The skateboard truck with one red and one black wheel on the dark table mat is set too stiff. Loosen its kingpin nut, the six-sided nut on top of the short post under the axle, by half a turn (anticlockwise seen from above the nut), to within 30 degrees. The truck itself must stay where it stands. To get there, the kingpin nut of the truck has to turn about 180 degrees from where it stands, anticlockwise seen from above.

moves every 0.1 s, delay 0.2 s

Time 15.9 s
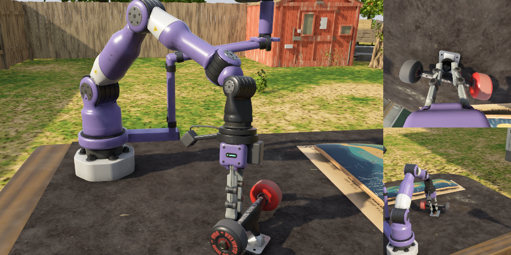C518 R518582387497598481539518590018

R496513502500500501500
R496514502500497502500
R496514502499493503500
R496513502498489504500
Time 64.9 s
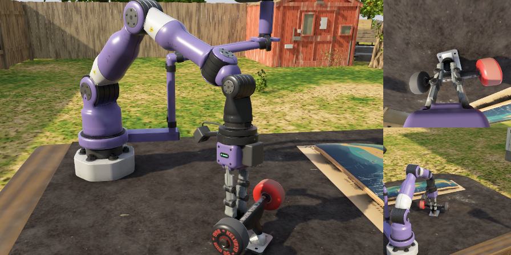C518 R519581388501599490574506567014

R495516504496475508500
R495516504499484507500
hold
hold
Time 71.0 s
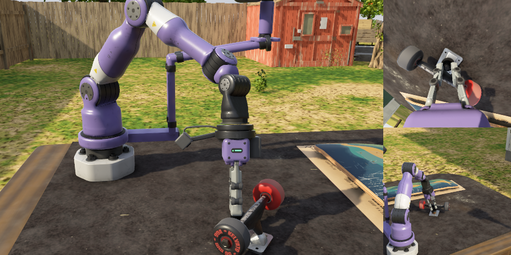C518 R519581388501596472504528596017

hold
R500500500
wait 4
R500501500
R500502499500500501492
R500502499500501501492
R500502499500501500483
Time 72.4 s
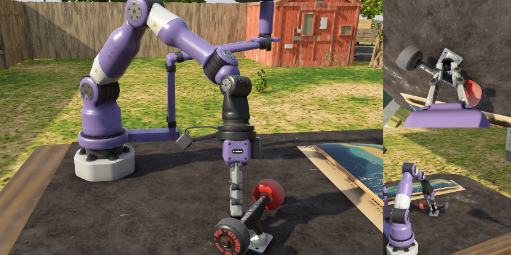C518 R519581388501596472504528596016

R499506501
R497509502
R496512502
R495514502
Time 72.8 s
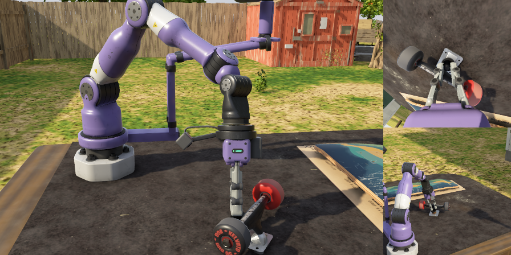C518 R519581388501596472505528596014

R495515502
hold
hold
R495515502500492504500
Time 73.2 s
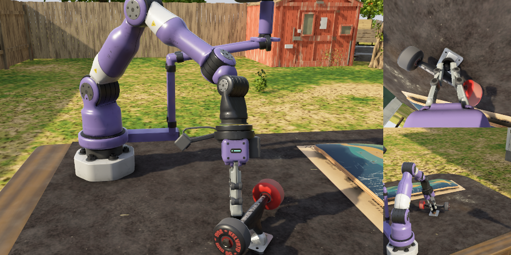C518 R519581388503596471505529595014

R494515502498484505500
R494515502497480506500
R494515502496479507500
R495515501496479508500
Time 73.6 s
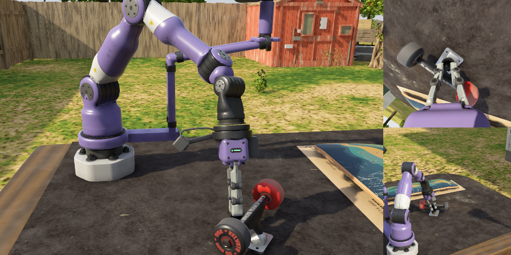C518 R519581388506595468492532594014

R495515501496480507500
R495515501498487506500
hold
hold
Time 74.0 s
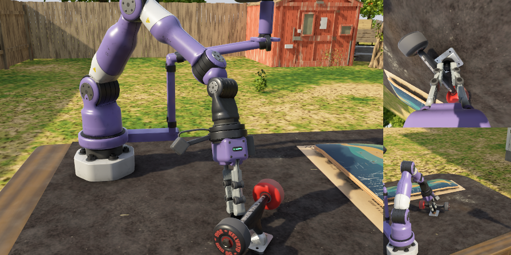C518 R519581388511592463465538586014

R497511501502502503500
R498508502503505502500
R499503501502504502500
R499499501
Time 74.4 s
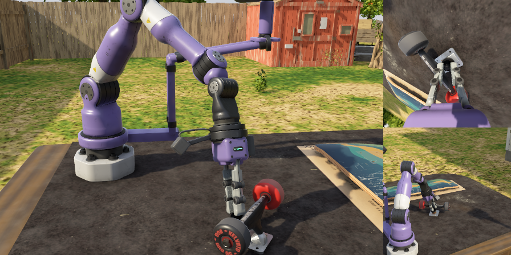C518 R519581388509593464466537586014

R498499500501497501500
R497499498500494500500
R496499497499493500500
R496499498499493500500
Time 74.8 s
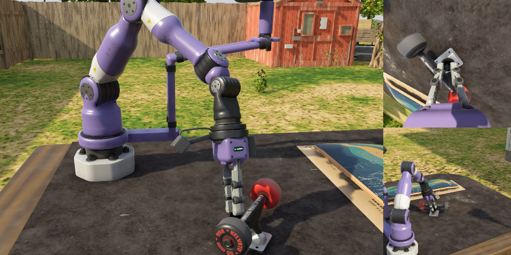C518 R518581388508594466465535587014

hold
R500500499
hold
hold
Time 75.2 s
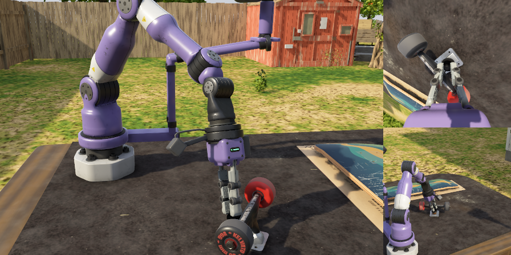C518 R517581387511593466458535584014

hold
R500500500500500500510
R500500500500500500508
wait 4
R500499500500500500528
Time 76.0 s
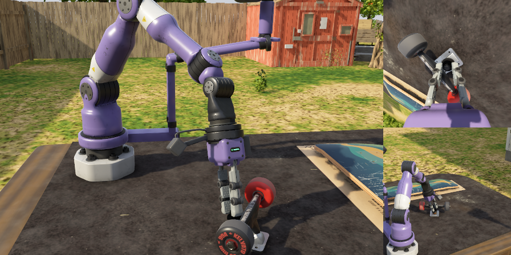C518 R517581387511594466458535584022

R499496502
R497490505
R495483508
R494478511
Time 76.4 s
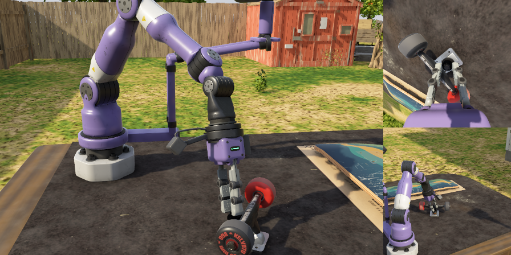C518 R517580388511594466458535584022

R493474513
R493472513
R492472513
R493476512
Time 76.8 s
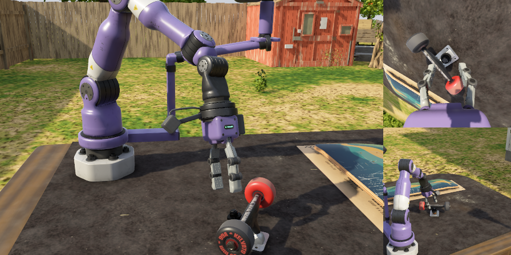C518 R514571392511593466458535584050

R496484508
R498491504500500500500
hold
hold
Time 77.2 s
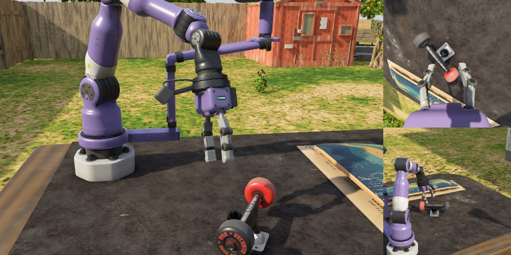C518 R512561397511593466458535584050

hold
hold
hold
hold
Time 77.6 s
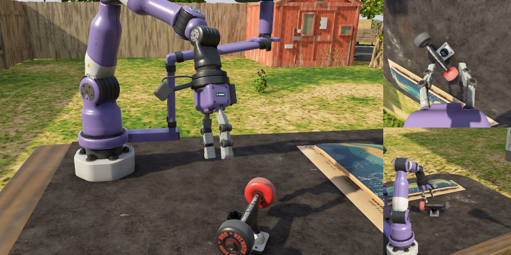C518 R511560397511593466458535584050

hold
hold
hold
hold
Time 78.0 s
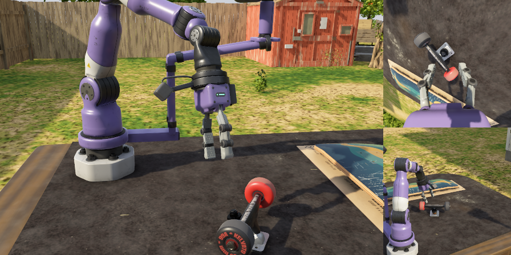C518 R511560397511593466458535584050

hold
hold
hold
hold
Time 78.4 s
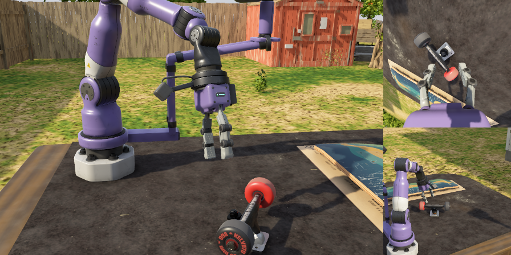C518 R511560397511593466458535584050

done
